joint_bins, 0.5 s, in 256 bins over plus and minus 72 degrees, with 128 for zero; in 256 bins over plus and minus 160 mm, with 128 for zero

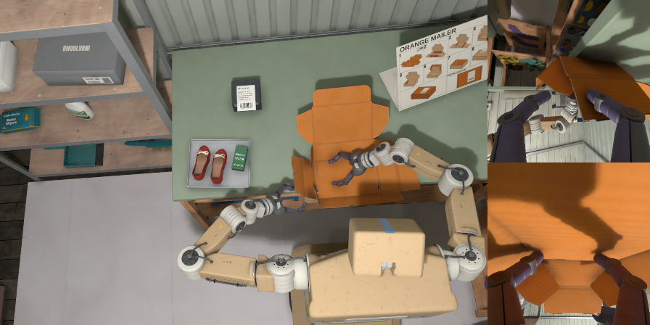R joints 78 15 -86 73 -46 15 -35, 444 50 796, -4 76 -65, -100 -4 0, 71, tips 0 -44 146, 0 44 146. L joints 58 84 -71 134 -26 9 -22, 333 196 876, 31 -80 -52, 93 36 0, 50, tips 0 34 146, 0 -33 147. Torso joints 387. Base. Camera -107 270 2620, 32 7 -94, -5 -99 -9

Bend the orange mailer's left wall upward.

128 128 128 128 128 128 128 179 128 128 128 128 128 128 147 90 128 134 108 96 159 102 128 128 128 128 128 128 128 128 128 128
